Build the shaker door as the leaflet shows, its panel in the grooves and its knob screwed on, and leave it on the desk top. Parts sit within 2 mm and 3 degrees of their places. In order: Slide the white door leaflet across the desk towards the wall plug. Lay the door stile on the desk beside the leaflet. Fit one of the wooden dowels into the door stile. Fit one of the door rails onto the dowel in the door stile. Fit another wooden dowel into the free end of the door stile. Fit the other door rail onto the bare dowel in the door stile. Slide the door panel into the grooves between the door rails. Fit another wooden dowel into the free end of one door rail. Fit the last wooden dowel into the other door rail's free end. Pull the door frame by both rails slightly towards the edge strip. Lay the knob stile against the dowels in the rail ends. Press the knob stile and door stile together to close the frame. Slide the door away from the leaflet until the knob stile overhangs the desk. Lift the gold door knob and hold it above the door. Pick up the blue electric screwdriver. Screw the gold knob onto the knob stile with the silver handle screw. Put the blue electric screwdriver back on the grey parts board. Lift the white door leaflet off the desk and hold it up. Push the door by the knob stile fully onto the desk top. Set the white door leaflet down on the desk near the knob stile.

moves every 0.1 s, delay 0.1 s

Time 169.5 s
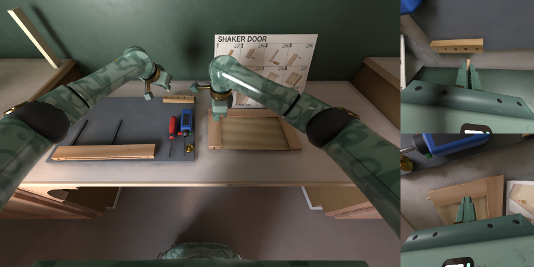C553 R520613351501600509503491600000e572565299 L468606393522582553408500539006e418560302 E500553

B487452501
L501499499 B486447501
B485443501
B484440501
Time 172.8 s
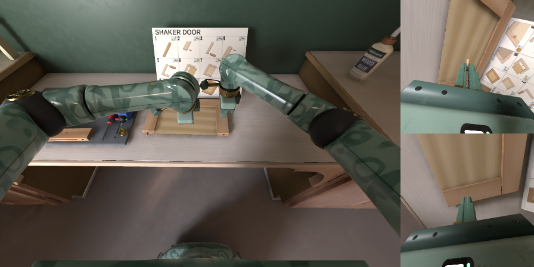C553 R528615357501600508504491600000e575565298 L492605350499586552502448586006e423555304 E500553

L523504477504526521500
L523505478505525521500
L524505480505525521500
L525506482506525521500
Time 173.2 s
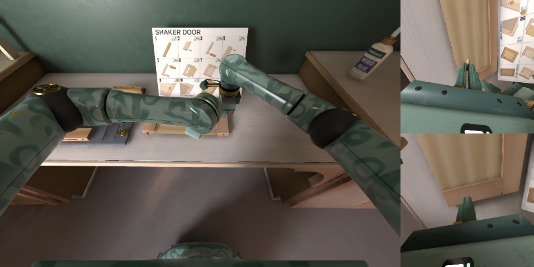C553 R528615357501600508504492600000e575565298 L503608339494580560553452570006e436553306 E500553

L525506485506525521500
L526508487507525521500
L526509490507524521500
L527510493508524521500
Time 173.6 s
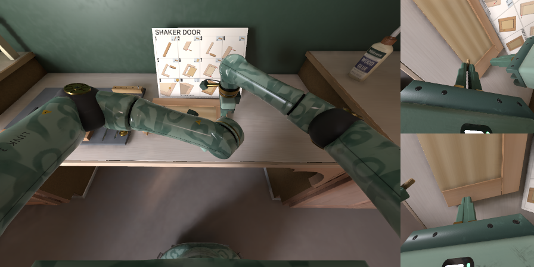C553 R528615357501600508504492600000e575565298 L512610333494573568583465544006e446553306 E500553

L527510496509524520500
L526511498509523518500
L522510500508520516500
L516507500505514512500
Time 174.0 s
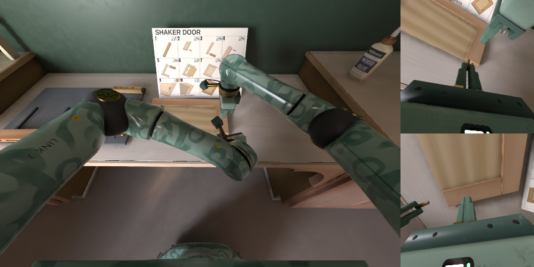C553 R528615357501600508504492600000e575565298 L523615331499562579599488510006e457555303 E500553

L509503500503508507500
L504501499
hold
hold
